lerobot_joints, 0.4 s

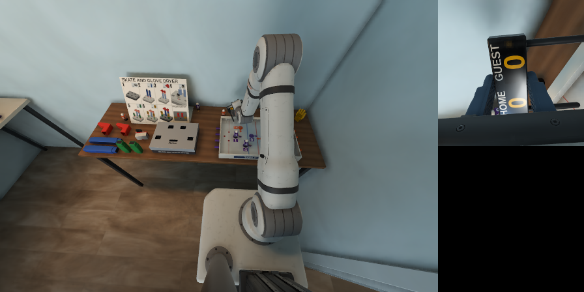R joints -6 45 119 -5 -43 71, 696 83 938, 85 16 -50, -40 -43 -81, 39. Torso joints 567. Base. Head 3 58. Camera -7 153 1584, 53 2 -85, 5 -100 0
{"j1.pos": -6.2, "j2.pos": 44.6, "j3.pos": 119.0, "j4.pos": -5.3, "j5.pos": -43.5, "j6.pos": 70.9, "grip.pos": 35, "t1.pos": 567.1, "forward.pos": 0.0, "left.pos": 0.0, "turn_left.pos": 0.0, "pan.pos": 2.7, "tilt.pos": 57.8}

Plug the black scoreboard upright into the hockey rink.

{"j1.pos": 2.2, "j2.pos": 54.0, "j3.pos": 121.6, "j4.pos": -7.0, "j5.pos": -77.5, "j6.pos": 85.2, "grip.pos": 27, "t1.pos": 567.1, "forward.pos": 0.2, "left.pos": 0.0, "turn_left.pos": 0.0, "pan.pos": 2.7, "tilt.pos": 57.8}
